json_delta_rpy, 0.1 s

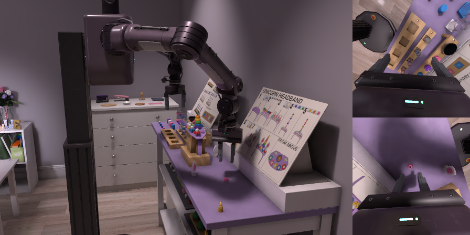R 462 -297 90, 0 0 -100, -88 48 0, 33. L 383 304 183, 0 0 -100, 87 50 0, 110. Base. Camera 57 -1337 514, 19 95 -23, 98 -20 -1

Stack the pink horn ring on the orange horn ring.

{"right": {"position": {"x": -0.2, "y": -1.0, "z": -11.8}}}
